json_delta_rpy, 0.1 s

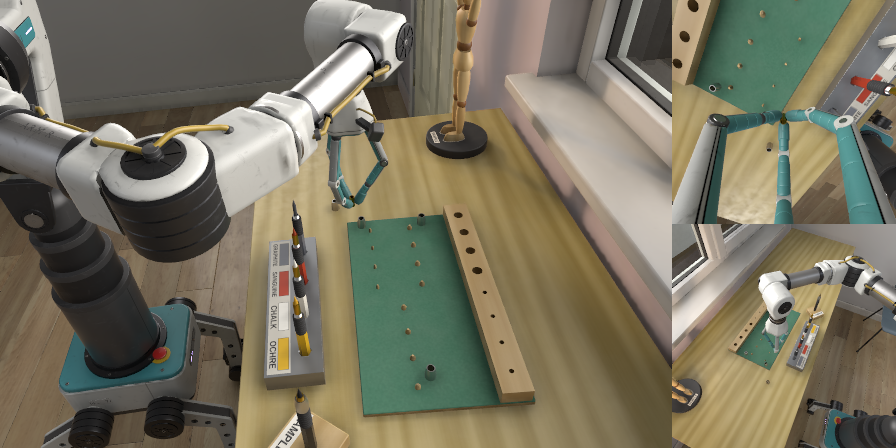R 568 -140 860, 0 0 -100, -100 7 0, 5, tips 0 -10 199, 7 5 199, -8 4 199. Base. Camera 499 -843 1411, 4 76 -65, 99 -12 -8

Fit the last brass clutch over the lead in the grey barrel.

{"arm": {"position": {"x": -18.0, "y": -3.8, "z": 10.2}, "grip": 0.00, "index": {"index_x": -1.2, "index_y": -0.9, "index_z": -0.8}}}
